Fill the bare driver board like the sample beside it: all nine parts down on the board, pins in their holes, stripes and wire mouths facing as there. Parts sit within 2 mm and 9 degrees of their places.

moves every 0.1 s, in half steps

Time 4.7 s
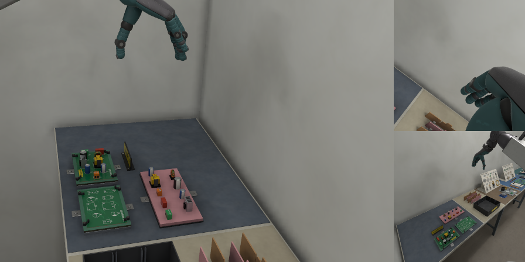C527 R483564459500600500596500529088t515490622i519603619m504583623r487589623l472594602e437526442

Rm502448469r503438468l508441489
Rm502467473r504455457l509447470
Rr502480472l507469469
Rm501495492r501495489l504490483
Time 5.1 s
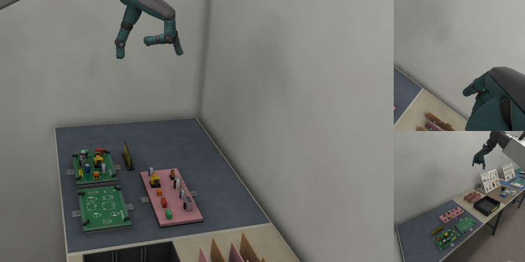C527 R483564459500600500596500529066t515490622i516603619m506540594r491533584l480535580e437526442

Rm500497493r500499497l502498496
R502504501t500503500i500498501r501499495l501499496
R503514504t500506500i499495502
R504528511t500509500i499492502
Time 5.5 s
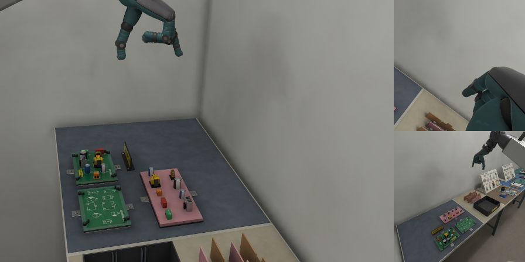C527 R483565459500600500596500529061t515493622i516601619m506537587r492532579l481532572e437527442

R506548521t500510500i499490503l501500499
R508566529t500511500i500490502
R509574531t500511500i500492502
R509578531t500511500i500492501
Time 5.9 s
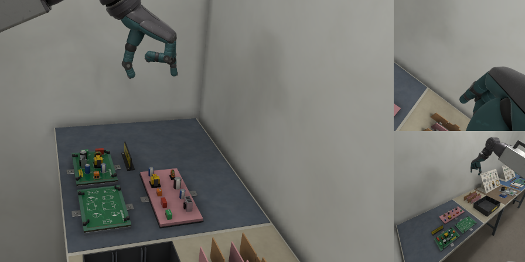C527 R485577465500600500596500529042t515506622i515589622m506537587r492532578l482532571e438538446

R508578533t500508500i500491501
R508578533500498500500t500506500i500490501
R508578533t500504500i500489500
R508578533t500505500i500490500
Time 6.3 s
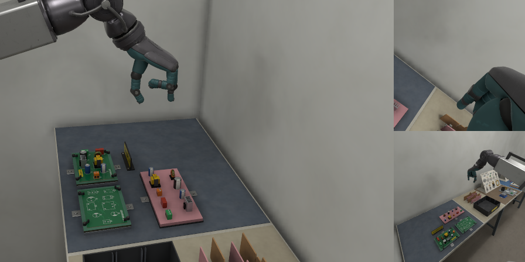C527 R486594472500600500595500530027t515515622i515578623m506537587r492532578l482532571e439552452

R508576533t500505500
R509576531t500507500i500495500
R509578531t500507500
R508578533t500501500i500497500
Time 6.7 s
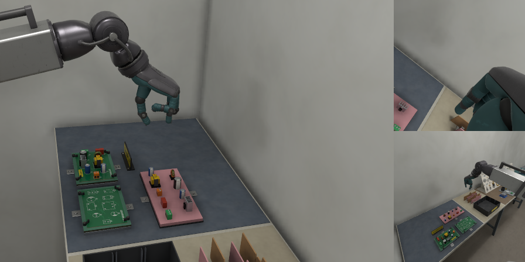C527 R488610479500600500595500530016t515522622i515570623m506537587r492532578l482532571e440566458

R508578533t500508498i501487498m500499498r500499497l501500498
R508576533t500502500i499500500m500499500r499500499l501500500
R508576533t500502500l500500501
R509578531500498500500m500500501
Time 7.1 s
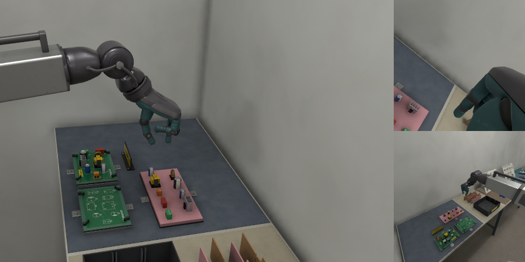C527 R489626486500600500595500530011t515526622i515567623m506536586r491531578l482532570e441579464

R509578531i500502500
R509578531
R507576530
R506576525
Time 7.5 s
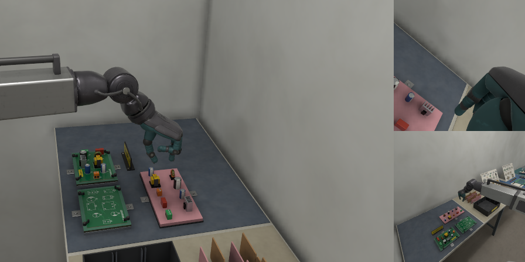C527 R491643493500600500595500531012t515526622i515568623m506536587r491532578l481532571e443593470

R505576518
R504576511
R503574504
R500564500
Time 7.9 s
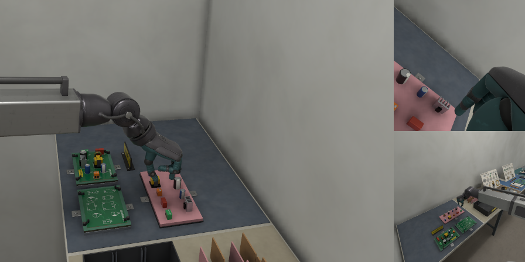C527 R492659496500600500595500530012t515526622i515568623m506536587r491532578l481532571e444607473

R499546497
R501526498
R501510498
hold
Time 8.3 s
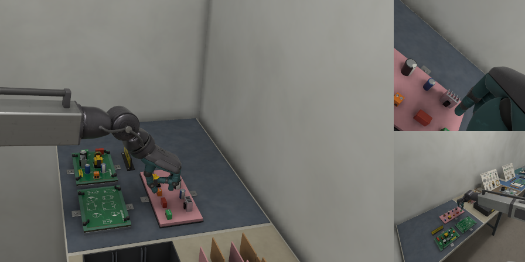C527 R492665496500600500595500530012t515526622i515568623m506536587r491532578l481532571e444613473

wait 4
R504500497
hold
hold
hold
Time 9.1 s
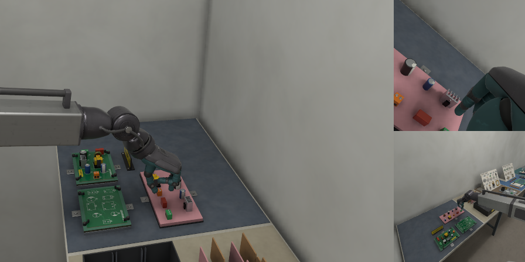C527 R492665496500600500595500530012t515526622i515568623m506536587r491532578l481532571e444613473

R502500505
R500502513
R501508521
R503516526
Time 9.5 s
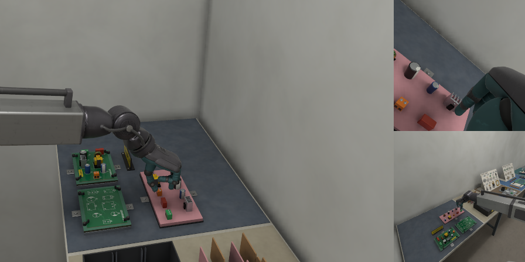C527 R492667499500600500595500530012t515526622i515568623m506536587r491532578l481532571e444613475

R503524526
R502530523
R502534514
R502536505t500502500
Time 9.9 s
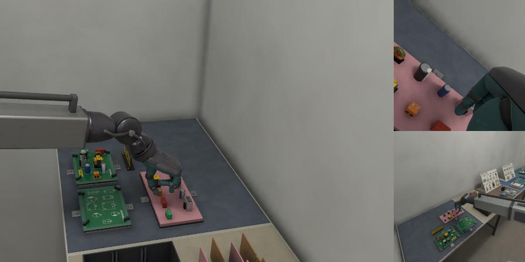C527 R492673504500600500595500530012t515526622i515568623m506536587r491532578l481532571e445618480

R500540500t500505500i500497500
R501540498t500505500
R501530498t500505500i500497500
R501520498i501496500
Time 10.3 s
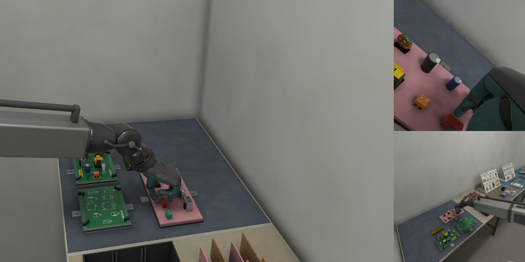C527 R492680504500600500595500530004t515531622i515565623m506536587r491532578l481532571e445625480

R501510498t500503499l501500500
Rt500508497i501491498m500499497r500499497l501500498
Rt499500500i500499500m500501500r501500500l501501500
Rt500503499i500496499m500500499r500500499l501500499
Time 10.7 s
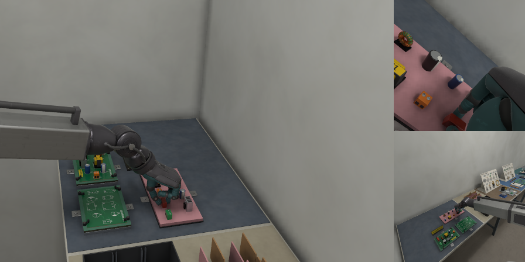C527 R492681504500600500595500530000t515535621i516561622m506536586r492531577l482532570e445626480

Rt501508498i501492498m500499497r500499496l501500497
Rt502513495i502486496m500498496l502499496
Rm501498496r500499496
Rt501512496i502487496m501498496r500499496l502500496
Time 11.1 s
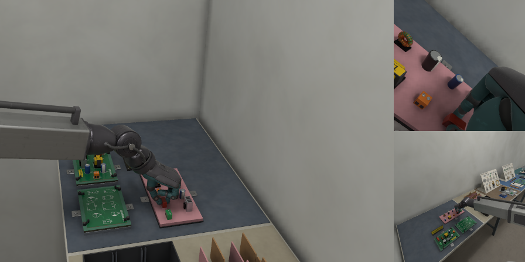C527 R492681504500600500595500530000t515537620i516559622m507534582r492530574l483531566e445626480

Rm500499496r500499496l501500496
Rm500499496r500499496l501500496
Rm500499496r500499496l501500496
Rm500499496r500499496l501500496
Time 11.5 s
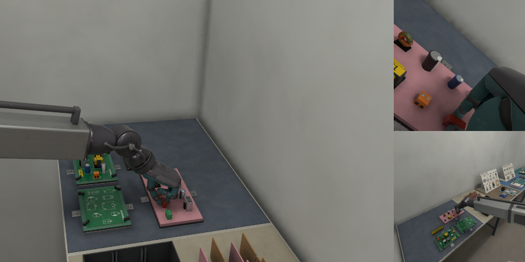C527 R492681504500600500595500530000t515537621i516559622m507533577r492529569l483531560e445626480

R501492498m500499496r500499496
R501478498m500499496r500500496l500500498
R501460498
R500442500500498500500m500500497r500500497
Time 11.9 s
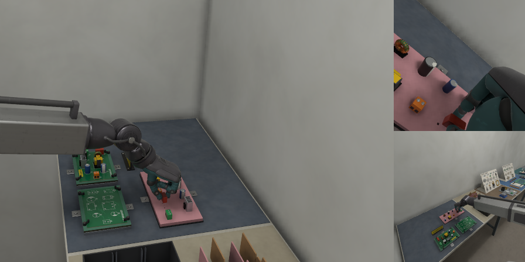C527 R492675504500600500595500530000t515537621i516559622m507532572r492529565l483531557e445622480

R493440501500490500500
R480454504502478501500
R467474508502460501500
R451490514500442500500
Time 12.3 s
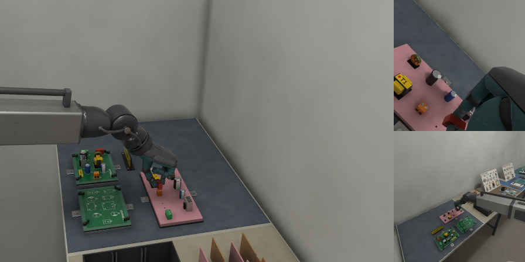C527 R487667505500600500587500550000t515537621i516559622m507532571r492528565l483531557e443614477

R440498517500432500500
R436500517502426501500
R434502517502424501500
R434502517502424501500
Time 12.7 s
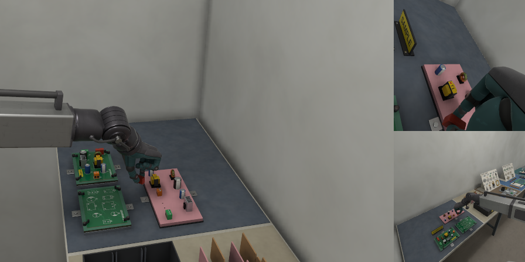C527 R473667509501600500550499587000t515537621i516559622m507532571r492528565l483531557e440614472

R435504519502426501500
R435508519501426503500
R436520517501426503500
R438536517503430504500
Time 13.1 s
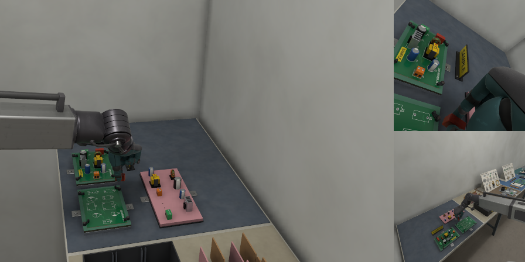C527 R460669513501600501500499600000t515537621i516559622m507532571r492528565l483531557e441615473

R451542514501442503500
R467534508501458503500
R480522504501476503500
hold
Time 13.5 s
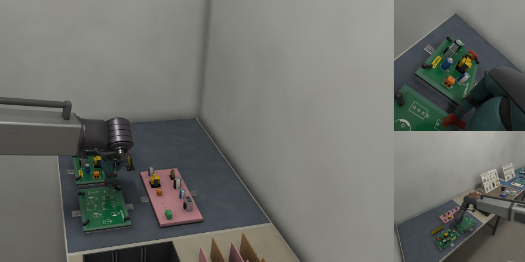C527 R453675515500600502474498597000t515537621i516559622m507532571r492528565l483531557e442621476

hold
hold
R502504501500498500500
R502508501497496501500
R502510501
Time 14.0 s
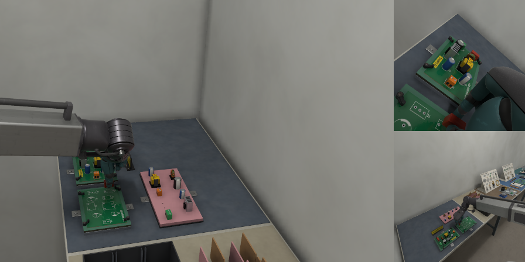C527 R453676515500600501473499596000t515537621i516559622m507532571r492528565l483531557e443622477

R502510501497498501500
R502512501497498501500
R502510501497498501500
R501510498
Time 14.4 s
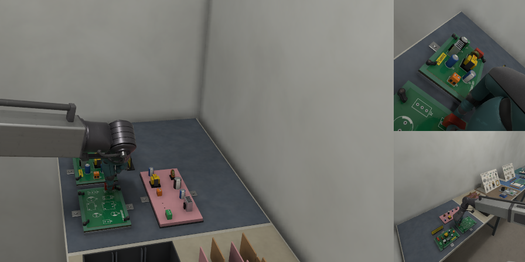C527 R453679516499600499471500596000t515537621i516559622m507532571r492528565l483531557e444624478

R501508498
R501506498
hold
hold
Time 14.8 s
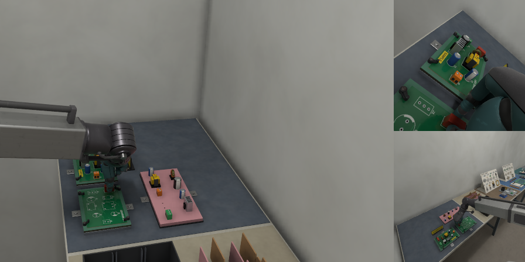C527 R453680516499600499471501596000t515537621i516559622m507532571r492528565l483531557e444625478

R501500498
hold
Rt501507497i501492498
Rt500501500i500499500r500500499
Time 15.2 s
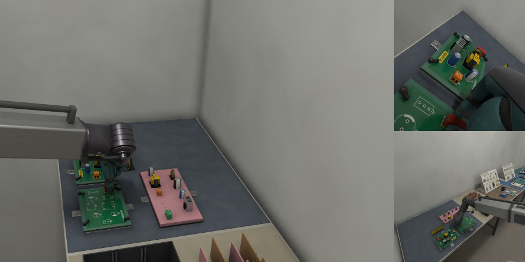C527 R453680515499600499471501596000t515537621i516559622m507532571r492528565l483531557e444625478

Rt500499500i500501500r500501500
Rr499500500
Rt500499500i500501500r500500499
Rr500500499
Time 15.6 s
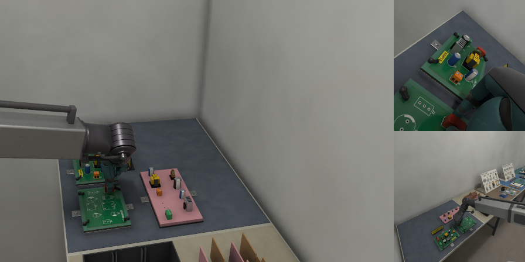C527 R453680515499600499471501596000t515535621i516561622m507532571r492528565l483531557e444625478

Rt500496500i499504501
Rt500494500i499505501m500500505r500500503l500501504
Ri499505501m500502511l500500508
Rr499502509l500501510
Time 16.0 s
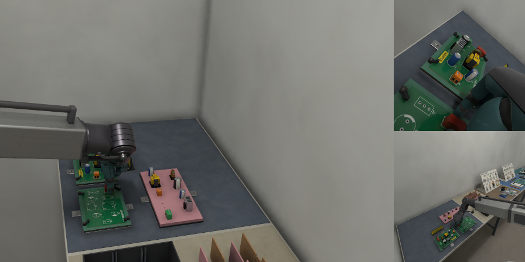C527 R453680515499600499471501596004t514530621i515565623m507532576r492528568l482531560e444625478

Rt501498501i500502500m500501504l500500505
Rm500501503r500501505
Rm500501503r500501503l500501502
Rm499503506r500501503l500501505
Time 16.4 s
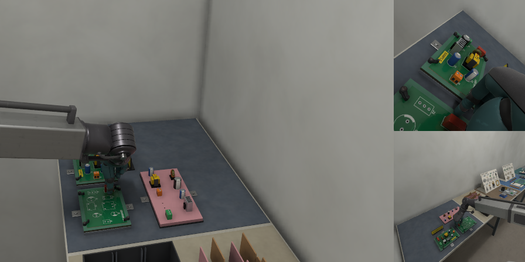C527 R453680515499600499471501596008t515528622i515567623m507534583r492530576l482532566e444625478

hold
hold
R503484499
R503466499
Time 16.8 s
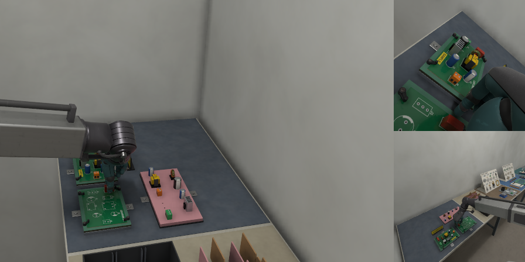C527 R453678516499600499471501596009t515528622i515567623m506537587r492531578l482532570e444624478

R506450501500506500500
R515448505500514500500t500502500i500497500
R537464516500534500500t500505499i500495499
R557486526500556500500t500509497i501490498m501499497r500499497l501500498
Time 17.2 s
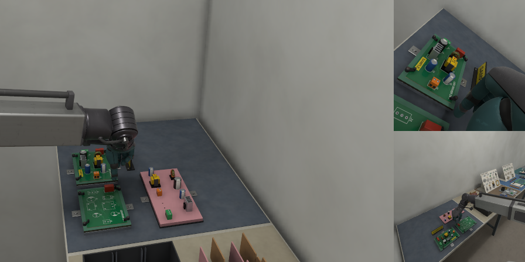C527 R458669518499600499488501599004t515531622i516563622m506537587r492531578l482532570e444616479

R572496535501570498500t500501500i500499500m501500500r499500500l500500501
R579498539501578498500t500504499i500497500m500499499r500500499l501500500
R581500540501582498500t501508498i501493499m500498496r500499496l501499497
R581500540502582496500t500497501i500503501m500500501r500500501l500500501
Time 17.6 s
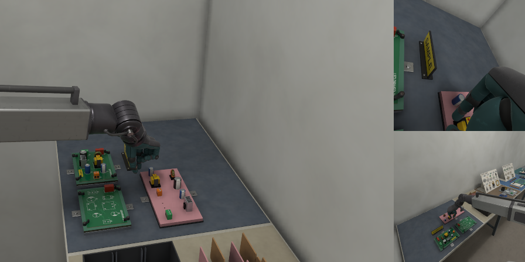C527 R474669526498600499542501591000t516538620i517557621m506535583r491531576l483531567e445616485

R583500541502582496500i499506501r500500501
R583502541500582496500t499493502
R581510540500580496500
R573518538500574496500
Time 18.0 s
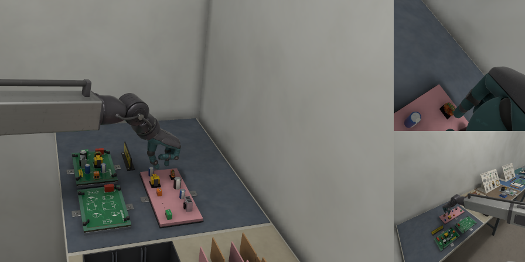C527 R491670534499600500585501553004t515531622i515564622m507536586r491531578l482532570e449617500

R556522527499558497500
R538522519499538497500
R519514507501520498500
hold
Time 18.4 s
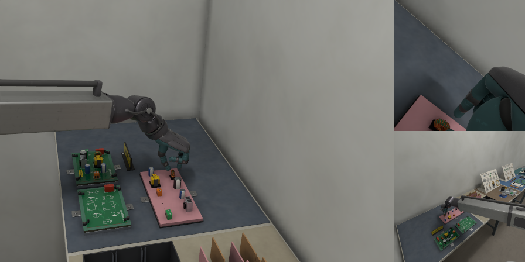C527 R497674538499600501595500531005t515531622i515564623m507536586r491531578l482532570e452621510

R500500500
hold
R500502500
R499512502
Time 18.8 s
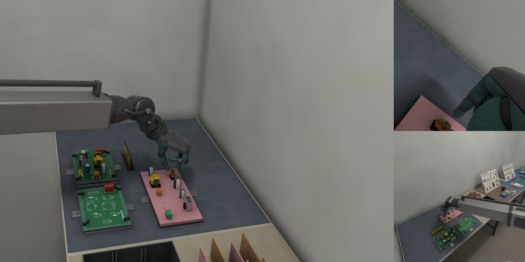C527 R497675538500600500595500531005t515531622i515564623m507536586r491531578l482532570e452622510

R498522504t500502500i500498500
R499526506t501506499i501495499m500500499r500500499
R498526504t500502500i500499500m499500500r500501500
R499520502t500501500i500499500
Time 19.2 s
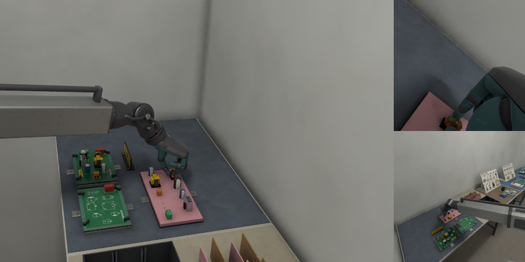C527 R497680539500600500595500531000t516534622i516562622m506536586r491532578l482532570e452625511

R500510500t500504498i500496499m500500499r500500498l501500500
R501504498t499500500i500501500m500500501r500499500l500501501
R501500498t500501500i500499500r500499500
Rt501505499i501495499m500499499r500499498l500500499
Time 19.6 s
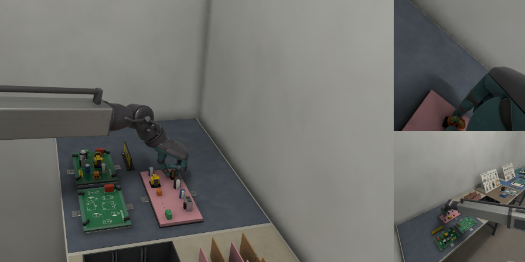C527 R497681539500600500595500531000t515535621i516561622m506536587r491531578l482532570e452627512

Rt501511496i502488497m501498496r500499496l501499496
Rt500498501i500502500m500501500r500501500l501500501
Rt500502499i500497499m500501501r500501500l501500501
Rt500508497i501491497m500500498r500499497l501500499
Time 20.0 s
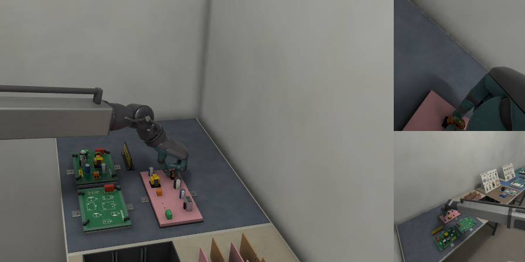C527 R497681539500600500595500531000t515537621i516558621m506536586r492532577l482532569e452627512

Rt501513495i502486496m500498496l501499496
Rm500498496r500499496l502499496
Rm500498496r500499496l502500496
Rt502513495m500499496r500499496l501500496
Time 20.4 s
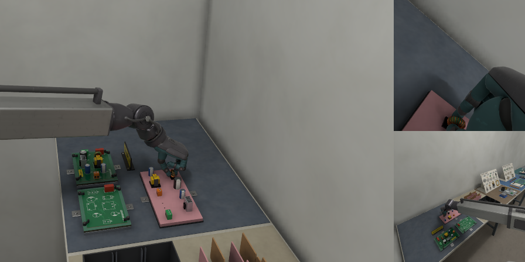C527 R497681539500600500595500531000t515538621i517557621m506534580r492530573l484531564e452627512

Rm500499496r500499496l501499496
R501498498m501499496r500499496l500499496
R501484498m501499496r500499496
R501466498m500499496r500499496
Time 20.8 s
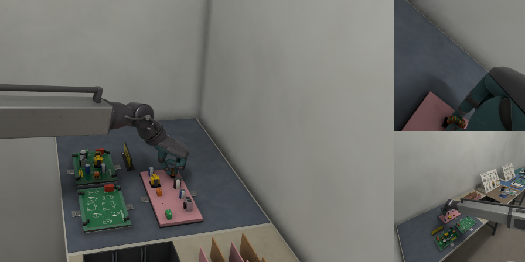C527 R497679539500600500595500531000t515538621i516557621m507532575r492528568l483530559e452626512

R499446497500498500500m500499496r500500496l501501498
R495438493498494499500
R481448484498480499500m500500497r500500497l500501499
R463468471499462502500
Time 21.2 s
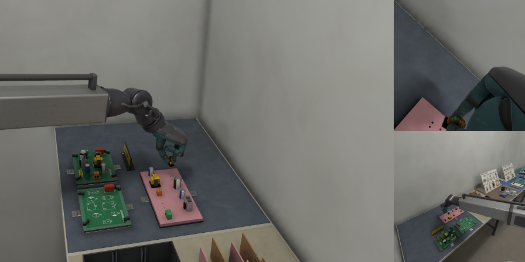C527 R494668537500600499591500540000t515538621i516557621m507532571r492528565l483531557e450616509

R443486457499442502500m500501498r500500497
R431496446499430502500
R424500441499424502500
R424500441499422502500
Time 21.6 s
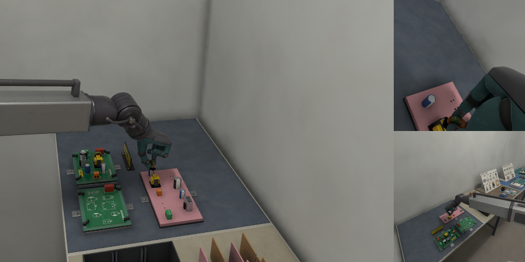C527 R479667527501600498561501579000t515538621i516557621m507533570r492528564l483531557e444614492

R424500442499420502500
R424500442499420502500
R422500442501420503500
R424502442501424503500
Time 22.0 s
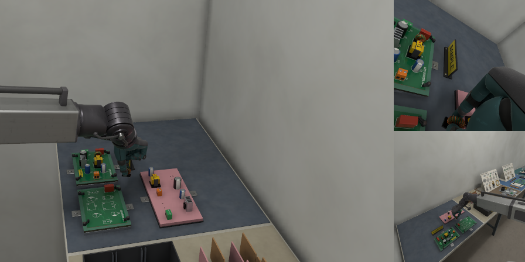C527 R463667515503600499509501600000t515538621i516557621m507533570r492528564l483531556e441613477

R436508449499434502500
R449516459498446504500
R469534473498466504500
R486548488499484502500
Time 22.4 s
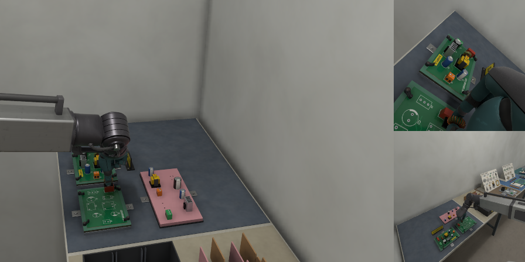C527 R454671508503600499477501597000t515538621i516557621m507533570r492528564l483531556e440616471

R497544496499494502500
R501532498
R501516498
R501506498
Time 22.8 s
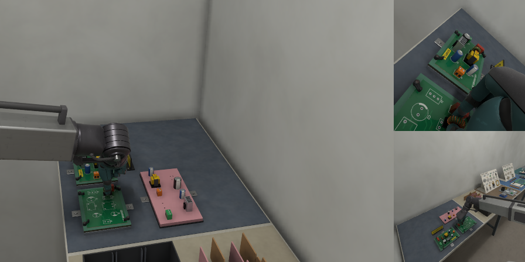C527 R453677508502600499475501597000t515538621i516557621m507533570r492528564l483531556e441622471

hold
hold
R501502498502500501500
R502504496504500502500
R502506496505500503500
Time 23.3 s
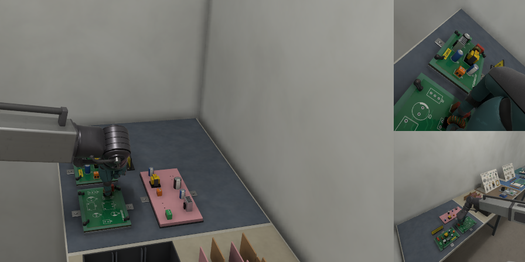C527 R453678508501600501475500597000t515538621i516557621m507533570r492528564l483531556e441623471

R501508498
R501510498
R501510498
R503506499
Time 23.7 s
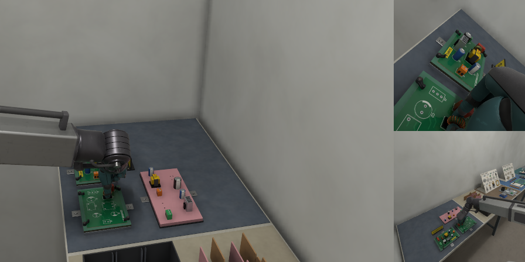C527 R453680508501600502475499597000t515538621i516557621m507533570r492528564l483531556e442625470

hold
R501500498t503512495
hold
hold
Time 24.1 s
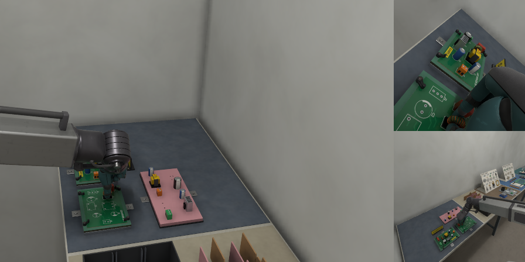C527 R453680508501600502475499597000t516538621i516558621m507533570r492528564l483531557e442625470

Rt501506498i501494498r500500499
Rt499500500i500499500r500500501
Rt500499500i500501500r499500500
Rt500499500r500500499
Rt500499500r500500499
Rt500499500i500501500
Rt500496500i499504501
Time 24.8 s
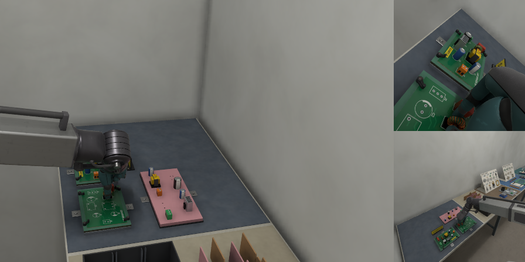C527 R453680508501600502475499597000t515535621i516559622m507533570r492528564l483531557e442625470

Rt500496500i499505501
Rm500500503r500500503l500500502
Rm500501510r499501506l500500508
Rt500499501i500501500m500501507l500500506
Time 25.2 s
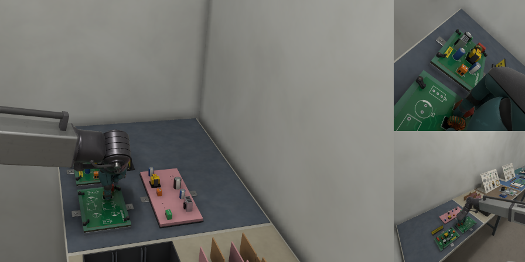C527 R453680508501600502475499597002t515532621i516564622m507533576r492529569l483531561e442625470

Rm499503510r499502508l500501508
Rm499503508r500502506l500501505
R501490498m499502507r500502506l500501504
R502474496m500501504l500501502
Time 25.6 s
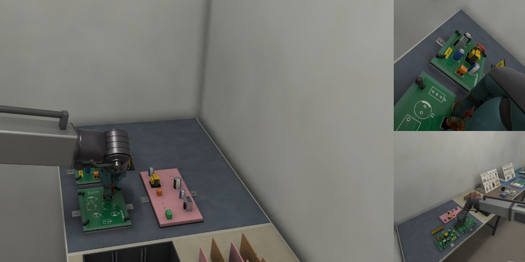C527 R453679508501600502475499597004t515531622i516564623m506536585r492531577l482532567e442625470

R508458497499502502500l500501504
R518448500499508502500
R543456503500522500500t500497500i499503500
R578476509500540500500
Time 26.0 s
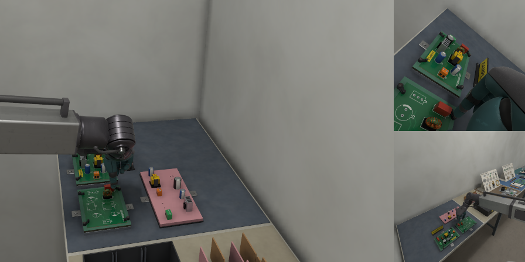C527 R459669508501600501486499599006t515530622i515566623m506536586r492532578l482532570e444617470

R607494513500556500500t500497500
R625500513500566500500i500501500
R632500512498572499500
R635500511498572499500
